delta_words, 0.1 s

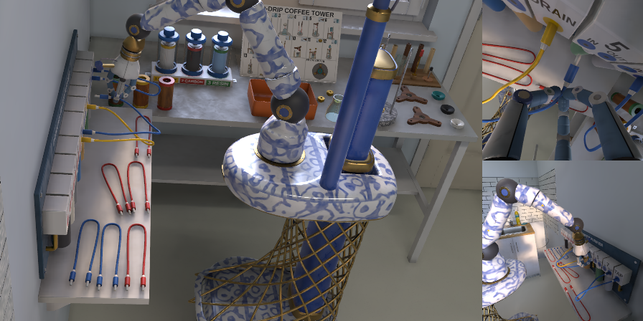R -234 1060 1686, -22 97 -2, -5 1 100, 2, tips 0 -12 144, 6 6 143, -6 5 142. Base. Camera 1253, 9 59 80, 99 -14 0

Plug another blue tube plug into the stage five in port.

R left 6 down 4 away 1 tipaway 0 close 2t500514493i486489489m514490489 B500500500
